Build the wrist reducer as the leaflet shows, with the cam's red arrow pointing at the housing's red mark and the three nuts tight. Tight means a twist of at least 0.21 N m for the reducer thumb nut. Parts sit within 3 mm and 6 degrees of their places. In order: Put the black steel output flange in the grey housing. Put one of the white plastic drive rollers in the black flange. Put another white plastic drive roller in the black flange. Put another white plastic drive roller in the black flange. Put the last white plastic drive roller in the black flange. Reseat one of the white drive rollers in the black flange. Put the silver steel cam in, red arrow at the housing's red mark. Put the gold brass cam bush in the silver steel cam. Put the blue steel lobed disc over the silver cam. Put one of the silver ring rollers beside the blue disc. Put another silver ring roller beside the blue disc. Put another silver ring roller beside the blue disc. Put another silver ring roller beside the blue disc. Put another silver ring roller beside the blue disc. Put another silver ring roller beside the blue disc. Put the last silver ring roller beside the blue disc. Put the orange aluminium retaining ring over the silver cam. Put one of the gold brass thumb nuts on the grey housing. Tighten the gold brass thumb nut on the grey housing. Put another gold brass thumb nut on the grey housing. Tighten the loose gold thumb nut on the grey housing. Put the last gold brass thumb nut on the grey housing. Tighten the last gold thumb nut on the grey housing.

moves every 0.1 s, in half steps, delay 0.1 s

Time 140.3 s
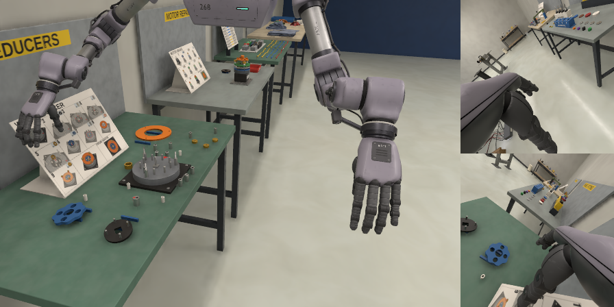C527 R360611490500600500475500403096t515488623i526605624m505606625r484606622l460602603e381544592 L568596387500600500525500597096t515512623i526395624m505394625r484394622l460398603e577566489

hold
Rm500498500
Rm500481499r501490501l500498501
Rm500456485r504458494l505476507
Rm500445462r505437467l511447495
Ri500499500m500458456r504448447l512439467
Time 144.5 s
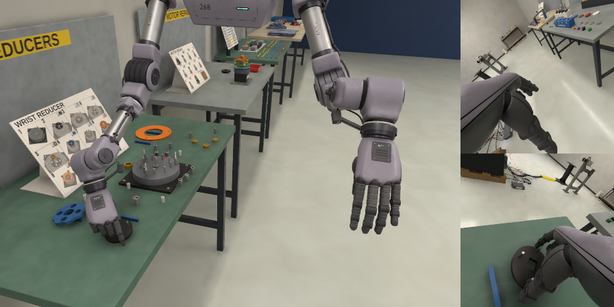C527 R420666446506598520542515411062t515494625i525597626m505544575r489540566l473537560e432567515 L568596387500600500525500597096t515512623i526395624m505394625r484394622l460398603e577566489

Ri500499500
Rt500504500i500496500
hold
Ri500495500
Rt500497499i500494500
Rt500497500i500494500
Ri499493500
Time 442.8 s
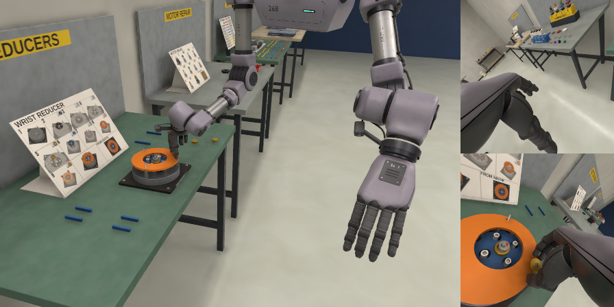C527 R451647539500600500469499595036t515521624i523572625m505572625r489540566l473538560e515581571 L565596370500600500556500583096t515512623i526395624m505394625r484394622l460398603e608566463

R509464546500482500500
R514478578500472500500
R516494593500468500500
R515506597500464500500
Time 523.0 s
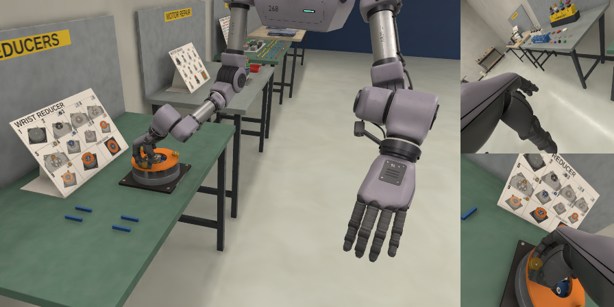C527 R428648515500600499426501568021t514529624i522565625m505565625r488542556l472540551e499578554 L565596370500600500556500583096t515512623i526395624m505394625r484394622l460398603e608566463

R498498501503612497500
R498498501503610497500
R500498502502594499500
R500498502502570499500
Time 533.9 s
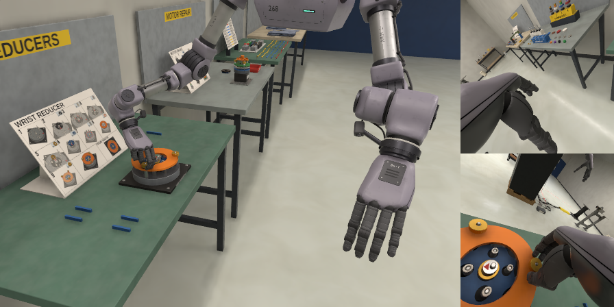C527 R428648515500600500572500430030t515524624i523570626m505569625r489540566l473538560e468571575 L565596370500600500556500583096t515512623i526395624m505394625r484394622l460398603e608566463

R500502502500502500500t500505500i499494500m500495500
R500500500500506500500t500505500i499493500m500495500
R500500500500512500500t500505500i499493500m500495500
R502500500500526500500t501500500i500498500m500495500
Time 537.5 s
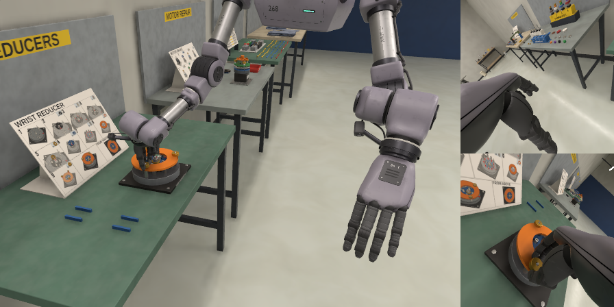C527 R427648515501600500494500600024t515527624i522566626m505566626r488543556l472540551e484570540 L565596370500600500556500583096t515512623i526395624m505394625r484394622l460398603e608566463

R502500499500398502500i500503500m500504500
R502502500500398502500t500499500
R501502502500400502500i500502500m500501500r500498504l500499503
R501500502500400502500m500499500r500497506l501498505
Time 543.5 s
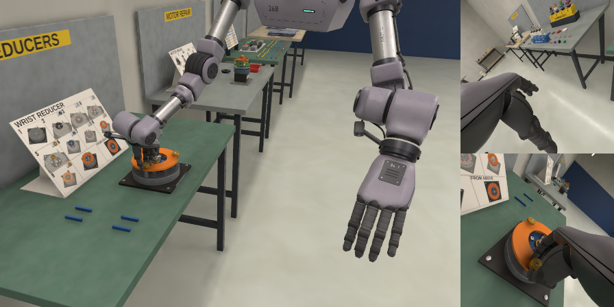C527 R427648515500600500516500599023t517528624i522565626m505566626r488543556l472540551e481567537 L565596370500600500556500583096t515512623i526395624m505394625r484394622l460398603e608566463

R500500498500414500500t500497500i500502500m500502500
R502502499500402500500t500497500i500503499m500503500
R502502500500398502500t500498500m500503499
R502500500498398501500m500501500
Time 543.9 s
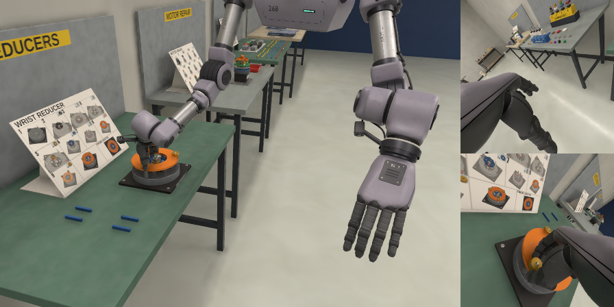C527 R427648514501600500454500589028t516525624i522567625m505568626r488543556l472540551e495576549 L565596370500600500556500583096t515512623i526395624m505394625r484394622l460398603e608566463

R502500500500398500500t499500500i500502500m500501500r500498504l500499503
R500500502500398502500r500497506l501498505
R500502502498396501500r500497507l501498506
R501502502498398501500r500499506l500499505
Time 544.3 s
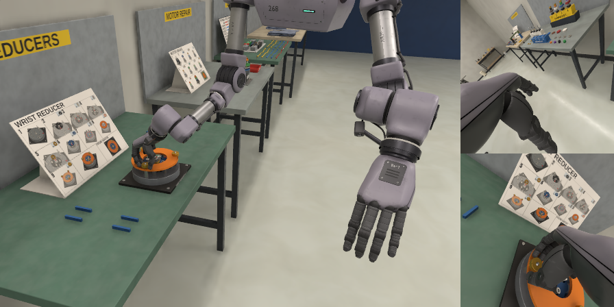C527 R428648514501600501405500532030t516524624i522569625m505570625r489540561l473538555e506581567 L565596370500600500556500583096t515512623i526395624m505394625r484394622l460398603e608566463

R502500500498400500500
R501500502498400500500r500501502
R499500504498398500500
R499500504498396500500
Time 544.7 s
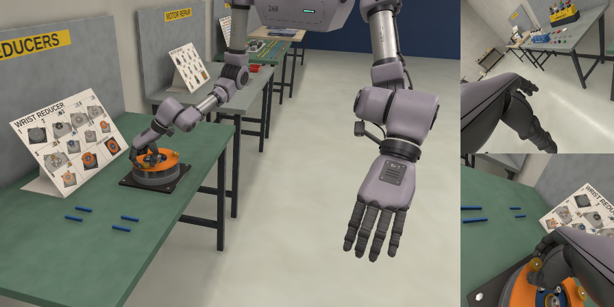C527 R428648515501600501405501468030t515524624i523570625m505569625r489540565l473538559e506582580 L565596370500600500556500583096t515512623i526395624m505394625r484394622l460398603e608566463

R500500502498400500500
R500500500498398500500
R498500501499400498500
R498500501499398498500
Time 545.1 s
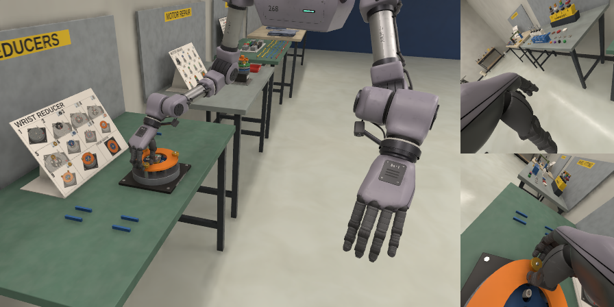C527 R428648515499600502454501411030t516525624i523570625m505569625r489540565l473538559e494579591 L565596370500600500556500583096t515512623i526395624m505394625r484394622l460398603e608566463

R498500501499396498500
R500500502499398496500t499499501
R498498501499400496500
R498498501499412496500t498498501
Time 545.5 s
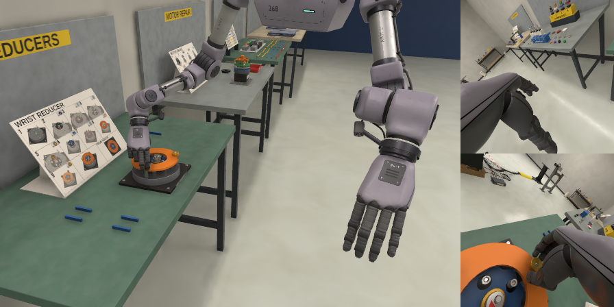C527 R428648515499600501528502404029t516525624i523570625m505569625r489540565l473538559e476574588 L565596370500600500556500583096t515512623i526395624m505394625r484394622l460398603e608566463

R498498500499434496500
R500500500499460496500
R500500500500486498500t500500499
hold
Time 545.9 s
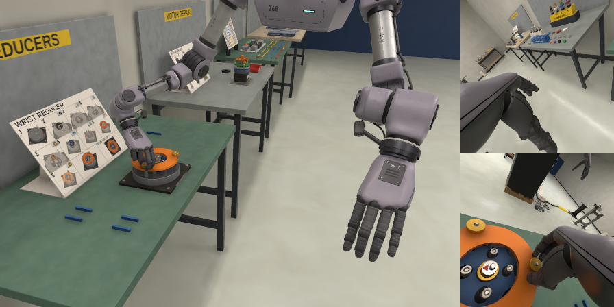C527 R428648515500600499572500430031t515524625i523570625m505569625r489540565l473538559e468571574 L565596370500600500556500583096t515512623i526395624m505394625r484394622l460398603e608566463

Rr500500501
Rt500501500m500499500l500500501
Rt500504500i500497500m500495500
R500500500500502500500i500496500
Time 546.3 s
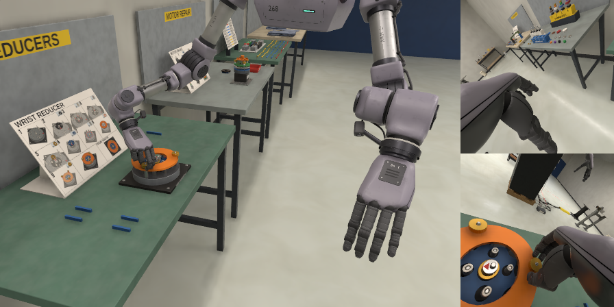C527 R428648515500600500572500430029t515525624i522569625m505568625r489540566l473538560e468571574 L565596370500600500556500583096t515512623i526395624m505394625r484394622l460398603e608566463

R500502500500504500500t500504500m500495500
R500502500500508500500t500499500i500496500m500495500
R500500500500524500500i500496500m500499500
R502500500500542500500i500496500
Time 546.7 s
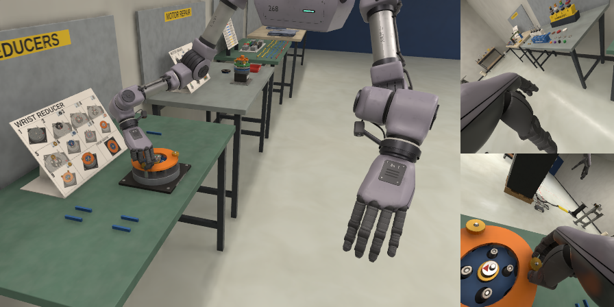C527 R428648515500600500565500424024t514526624i522565625m505563626r489540566l473538560e469572577 L565596370500600500556500583096t515512623i526395624m505394625r484394622l460398603e608566463

R501502502500568500500t501503500i500500499m500498499
R500502502500594500500t501508499i500499499m500495498r500500498l500500498
R500502502500608502500t501509498i500498499m500494498r500500497
R502502500500610502500l500500497
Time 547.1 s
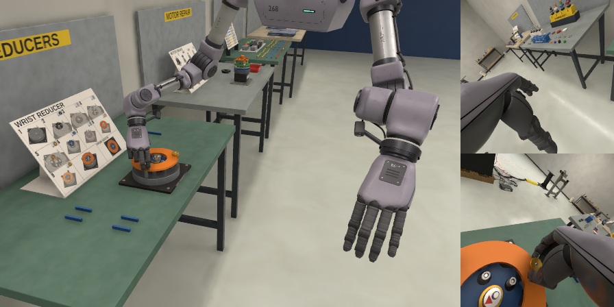C527 R428648515500600501506501400021t515528624i522565625m505564626r489540565l473538558e480575591 L565596370500600500556500583096t515512623i526395624m505394625r484394622l460398603e608566463

R502502500500608502500r500500497
R500500500500606502500m500493498r500500497l500500498
R502500499500606502500i500496499l500500498
R500500498501606502500r500500497l500500498
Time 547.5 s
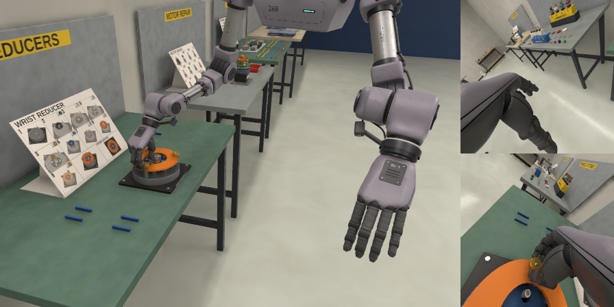C527 R428648515501600500433501426022t515528624i522564625m505566627r489540561l473538556e499580589 L565596370500600500556500583096t515512623i526395624m505394625r484394622l460398603e608566463

R500502500501606502500
R500502502501610502500i500498500m500490496r500501497l500501498
R500504506504612501500
R501504513506614500500r500501498l500501498
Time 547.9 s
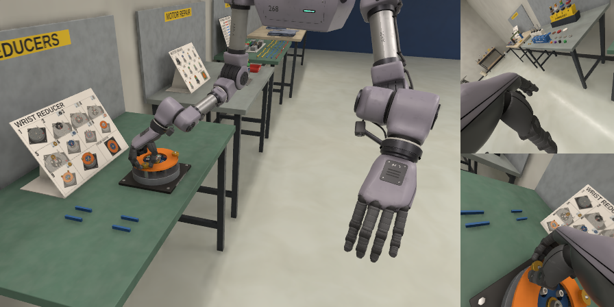C527 R428648512501600497401500486023t514528624i522561624m505572629r488541558l473538554e506582578 L565596370500600500556500583096t515512623i526395624m505394625r484394622l460398603e608566463

R503506521506612500500r500501498l500501498
R507506531509616498500t500502500m500484495
R513508538509618496500i500499500r500501499
R522510543512618493500t500502500l500501499
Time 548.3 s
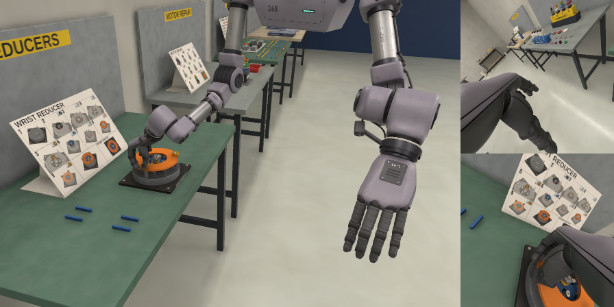C527 R425648513499600497430501571013t517535623i522561624m505564626r488542556l472539552e499578554 L564596370500600500556501583096t515512623i526395624m505394625r484394622l460398603e608566463

R515504514505614495500i500499500
R509504504503610495500
R509504504503598495500t498505499
R512504501503580497500
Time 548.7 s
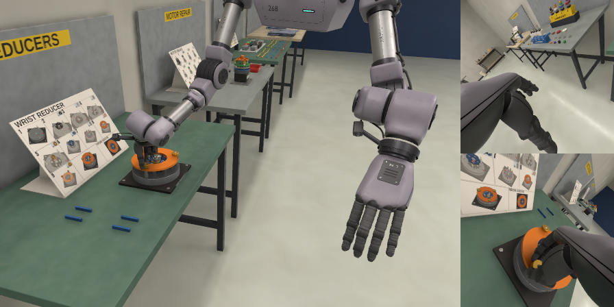C527 R426648515499600499494501600016t518531624i522560625m505565627r488542556l472540551e487572542 L564596370500600500557500582096t515512623i526395624m505394625r484394622l460398603e608566463

R513502499503550497500
R511502499501524496500
hold
R509504496
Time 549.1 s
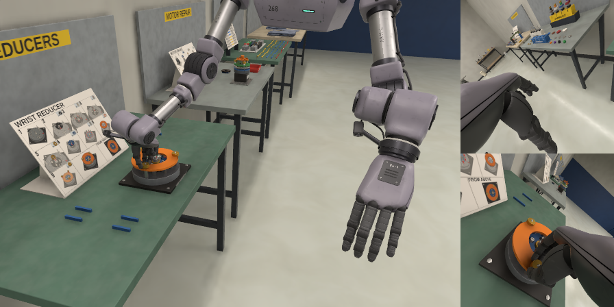C527 R426648515499600500525500597017t519531624i522561625m505565627r488542556l472540551e478565536 L564596370500600500556500583096t515512623i526395624m505394625r484394622l460398603e608566463

hold
Rt499505499
Rt500502500m500496499
Rt500499500m500499500
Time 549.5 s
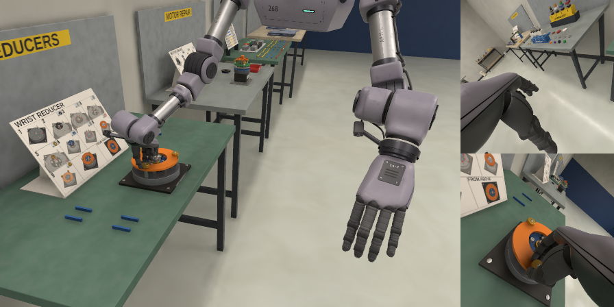C527 R426648515499600500525500597016t519531624i522561625m505565627r488542556l472540551e477565536 L564596370500600500556500583096t515512623i526395624m505394625r484394622l460398603e608566463

R509504496499496498500i500501500m500501500
Rt499499500m500501500
R509504496500486498500t499499500i500502500m500501500
R507502496500472498500t499498500i500502500m500502500
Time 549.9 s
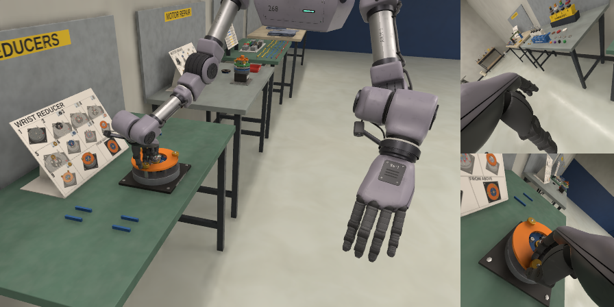C527 R426648515500600500520500598020t520529624i522563625m505566627r488542556l472540551e479566536 L565596370500600500556500583096t515512623i526395624m505394625r484394622l460398603e608566463

R507504498500448500500t498494500i501506500m500506500r500500501l500500501
R505504497500420500500t497493500i501507500m500507499r500499505l500499504
R504502499500404500500t497496500i501506500m500506499r500497506
R504502501500398500500i500502500r500498507l500499504
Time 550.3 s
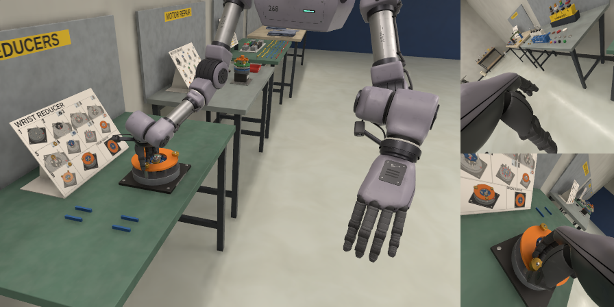C527 R427648514500600500468500595033t517523624i523570625m505572625r488541560l472539554e490574544 L565596370500600500556500583096t515512623i526395624m505394625r484394622l460398603e608566463

R502502500500398500500m500500499r500499505l500499504
R502500499500400500500t499501500m500498500r500500504l500499504
R502500500500398500500l500499503
R503502503500398502500m500498500
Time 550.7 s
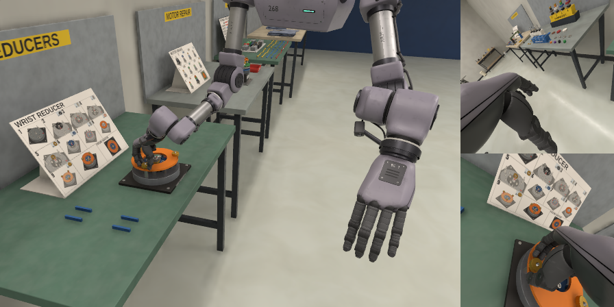C527 R428648514501600501411501546032t515524624i523570625m505571625r489540566l473538559e503580561 L565596370500600500556500583096t515512623i526395624m505394625r484394622l460398603e608566463

R501500502498398501500
R504500501498398500500i500501500
R502500500500410502500t500505499i500499500m500498499r500500499l500500499
R500500502500428502500t500508499i500497500m500497500r500500497l500500497
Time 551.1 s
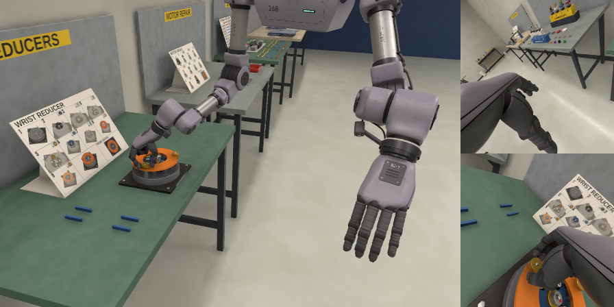C527 R428648515500600501403500475030t515525624i523570625m505570625r489540566l473538559e506582578 L565596370500600500556500583096t515512623i526395624m505394625r484394622l460398603e608566463

R500500500498456500500m500497500
R500500500498480500500t499496501i500501501m500501501r500500501l500500502
Rt499494501
Rt499493501i500502500
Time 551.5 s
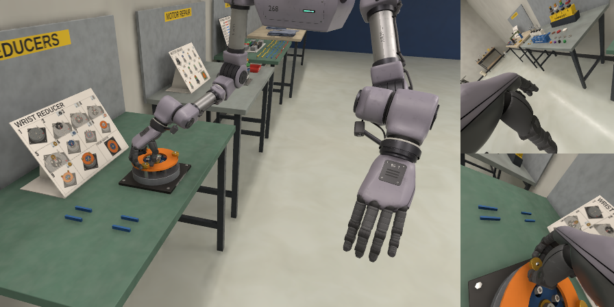C527 R428648515500600500410500456028t515526624i522569626m505569625r489540565l473538559e505581583 L565596370500600500556500583096t515512623i526395624m505394625r484394622l460398603e608566463

Rt500495501r500500501
R500500500
Rt500502500i500498500m500498500
Rt500507500i500496500m500495500
R500502500500502500500m500495500
Rt500507499i500496500m500495500
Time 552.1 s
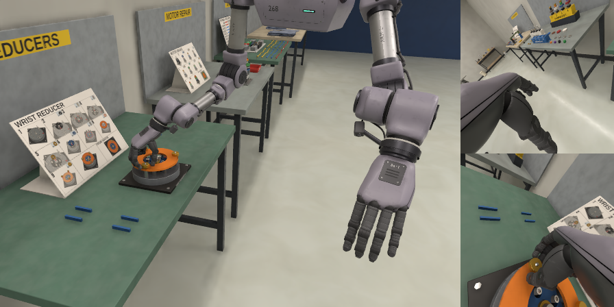C527 R428648515500600500410500456026t515526625i522567625m505567625r489540566l473538560e505581582 L565596370500600500556500583096t515512623i526395624m505394625r484394622l460398603e608566463

R500502500500504500500t500507499i500496500m500495500
R500502500500506500500t501502499i500496500m500499500
R500502500500512500500t501510497i500496499m500496498l500500499
R502502500500530500500t503525492i499490497m500489495r500500497l500500497
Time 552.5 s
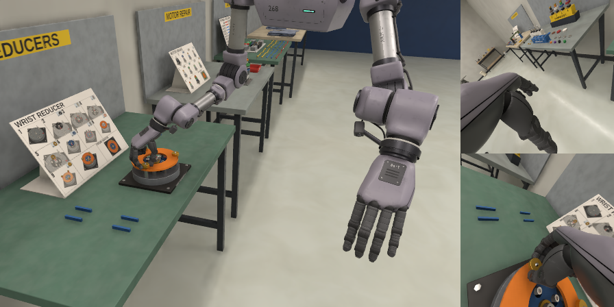C527 R428648515500600500408500460022t514527625i522564626m505564626r489540566l473538560e505582581 L565596370500600500556500583096t515512623i526395624m505394625r484394622l460398603e608566463

R502502500502548500500t505538484i499484494m500483492
R500500498502560500500t506538483i499481493m500482492r500500497
R499500498500564502500t507537482i498480492m500481491r500500497l500500498
R498500500500562502500l500500498
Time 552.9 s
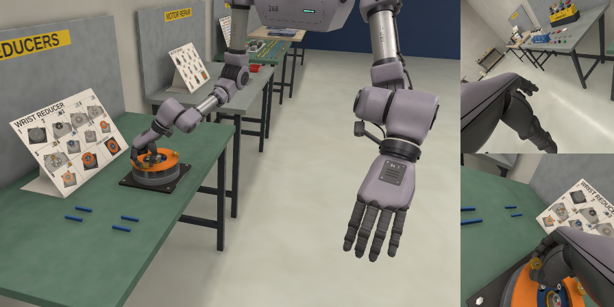C527 R428648515500600500400500496018t512531624i522564625m505563625r489540563l473538557e507582573 L565596370500600500556500583096t515512623i526395624m505394625r484394622l460398603e608566463

R498500500500556500500r500500497l500500498
R498500500502534500500t509537483r500500497l500500498
hold
Rt511537483r500501497l500501498
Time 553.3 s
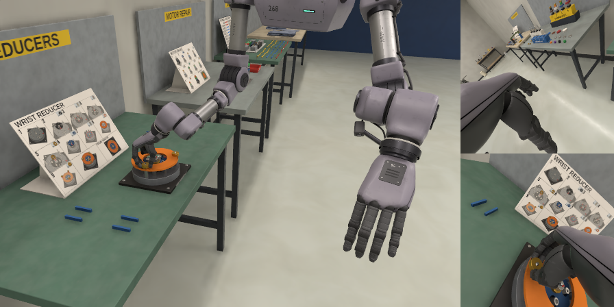C527 R428648515500600500404500527018t511531624i522563625m505563625r489540559l473538555e506581567 L565596370500600500556500583096t515512623i526395624m505394625r484394622l460398603e608566463

hold
R500500500500506500500
R498500500500530500500t510538482r500501499l500501498
R498500500500548500500
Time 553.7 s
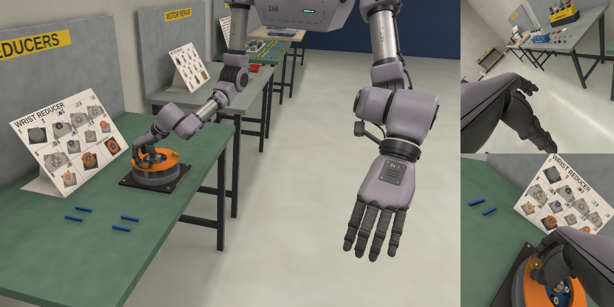C527 R428648515500600500405500532018t512531624i522564625m505563625r488541557l473539553e505581564 L565596370500600500556500583096t515512623i526395624m505394625r484394622l460398603e608566463

R498500500500534500500
Rt511538482r500501500l500501499
hold
R500500500
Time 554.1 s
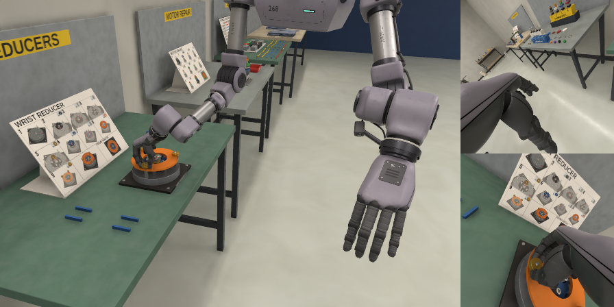C527 R428648515500600500413500549018t511531624i522563625m505563625r488542556l472540551e503580561 L565596370500600500556500583096t515512623i526395624m505394625r484394622l460398603e608566463

R500500500500508500500
R498500500500532500500t512538482
R498500500500548500500
R498500500500534500500
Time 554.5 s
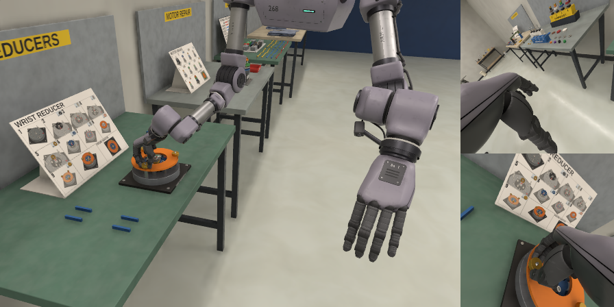C527 R428648515500600500421500562018t512531624i522563625m505563625r488543556l472541550e501579556 L565596370500600500556500583096t515512623i526395624m505394625r484394622l460398603e608566463

hold
R500500500500504500500
Rt513538482
hold
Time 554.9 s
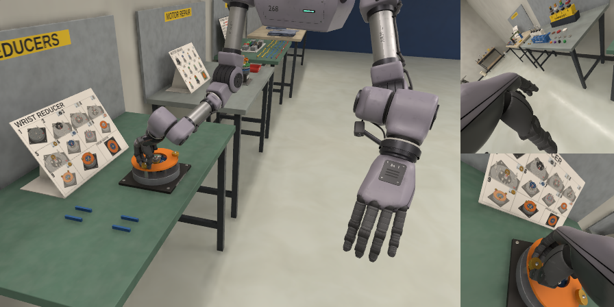C527 R428648515500600500428500569018t512531624i522563625m505563625r488543556l472541550e500579555 L565596370500600500556500583096t515512623i526395624m505394625r484394622l460398603e608566463

R498500500500508500500
R498500500500532500500
R498500500500548500500
R498500500502534500500
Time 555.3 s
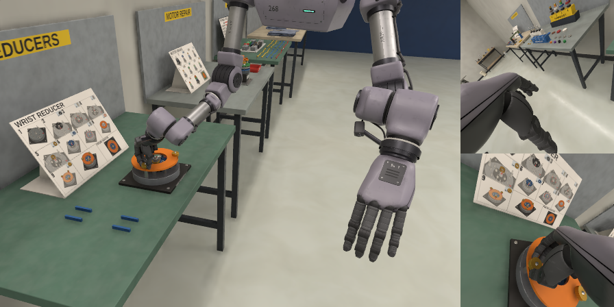C527 R428648515500600500438500579018t513530624i522563625m505563625r488543556l472541550e497577551 L565596370500600500556500583096t515512623i526395624m505394625r484394622l460398603e608566463

hold
R498500500500504500500
hold
R498500500500506500500
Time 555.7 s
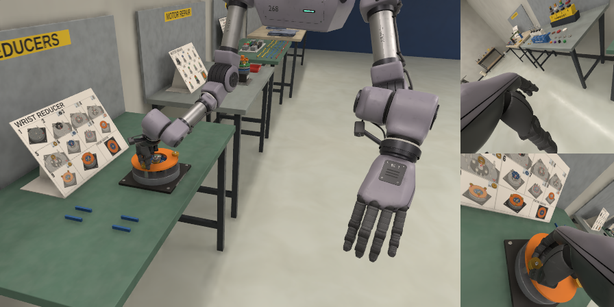C527 R428648515500600500446500584018t513530624i522563625m505563625r488543556l472541550e496577549 L565596370500600500556500583096t515512623i526395624m505394625r484394622l460398603e608566463

R498500500500522500500t513538481
R498500500500532500500
R498500500500524500500
hold
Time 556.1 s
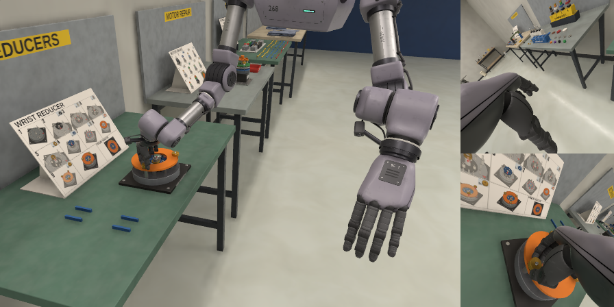C527 R428648515500600500457500590018t512530624i522563625m505563625r488543556l472541550e493575547 L565596370500600500556500583096t515512623i526395624m505394625r484394622l460398603e608566463

Rt515539481
hold
Rt511528489i499486495m500487494
Rt503509498i500496499m500496499
Rt500499500i500501500m500501500
hold
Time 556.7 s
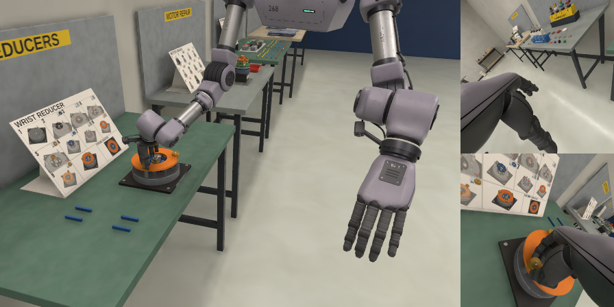C527 R428648515500600500460500592020t512529624i522564625m505563625r488543556l472541550e492575546 L565596370500600500556500583096t515512623i526395624m505394625r484394622l460398603e608566463

Rt501500500i500501500
Rt501500500i500501500m500501500
Rt501498500i500503500m500503500
Rt503493500i501508500m500507500r500499503l500499503
Rt504492499i501509500m500509499r500498506l500499504
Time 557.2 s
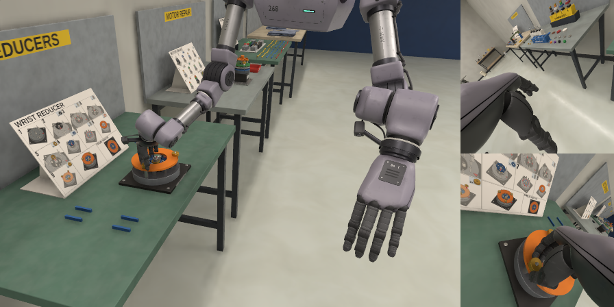C527 R428648515500600500461500592026t512526624i522567625m505566625r488543556l472540550e492575546 L565596370500600500556500583096t515512623i526395624m505394625r484394622l460398603e608566463

R500500500t502496500i501506500m500506500r500497507l500499504
Rm500501500r500499506l500499505
Rr500500504
R500494500t500501500i500499500l500499504
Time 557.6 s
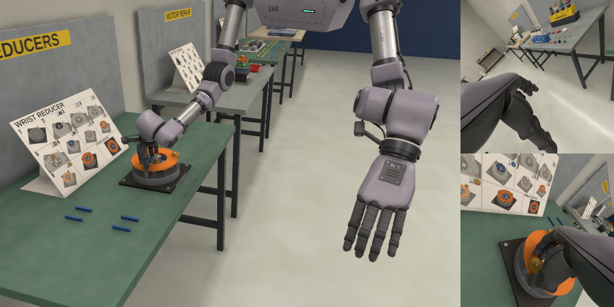C527 R427648515500600500461500592038t515521624i523574625m505573625r489540564l473539556e492575546 L565596370500600500556500583096t515512623i526395624m505394625r484394622l460398603e608566463

R500476500i500498500l500499502
R500454500r500500501
R500430500i500498500
R500414498
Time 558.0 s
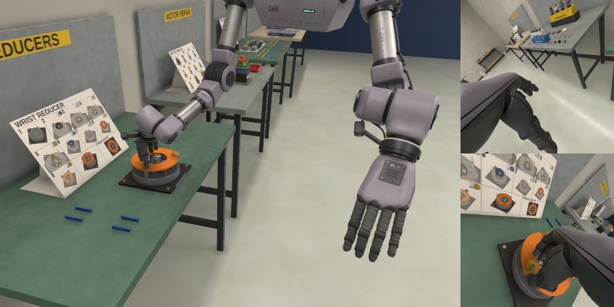C527 R427641515500600500461500592036t515521624i523573625m505572625r489540566l473538559e494576548 L565596370500600500556500583096t515512623i526395624m505394625r484394622l460398603e608566463

R500418500
R500428500
R500448500
R500468500
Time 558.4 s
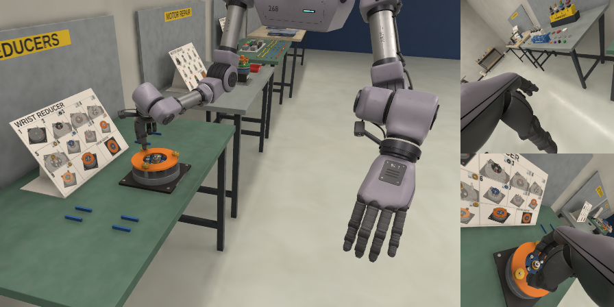C527 R427624515500600500461500592036t515521624i523572625m505572625r489540566l473538559e495576549 L565596370500600500556500583096t515512623i526395624m505394625r484394622l460398603e608566463

hold
R498496500
hold
hold
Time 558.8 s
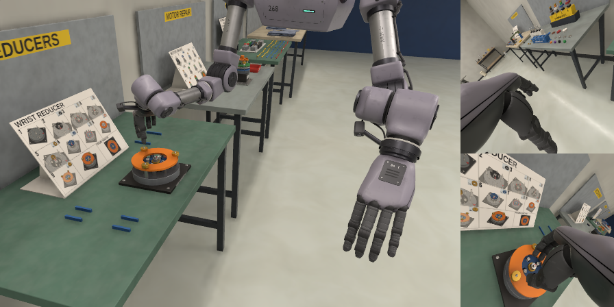C527 R427621515500600500461500592036t515521624i523572625m505572625r489540566l473538559e495576549 L565596370500600500556500583096t515512623i526395624m505394625r484394622l460398603e608566463

hold
hold
hold
hold
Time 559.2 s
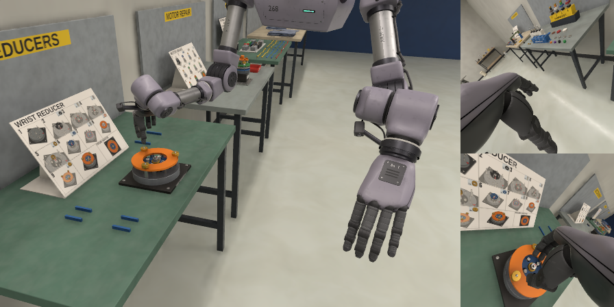C527 R427621515500600500461500592036t515521624i523572625m505572625r489540566l473538559e495576549 L565596370500600500556500583096t515512623i526395624m505394625r484394622l460398603e608566463

hold
hold
hold
hold
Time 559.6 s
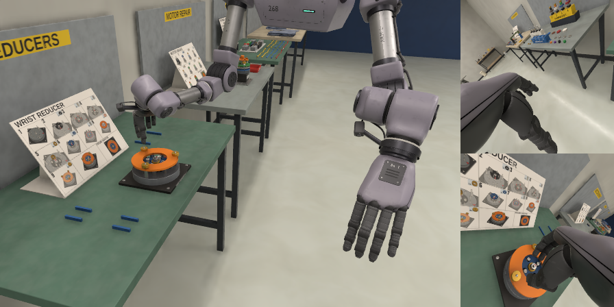C527 R427621515500600500461500592036t515521624i523572625m505572625r489540566l473538559e495576549 L565596370500600500556500583096t515512623i526395624m505394625r484394622l460398603e608566463

done
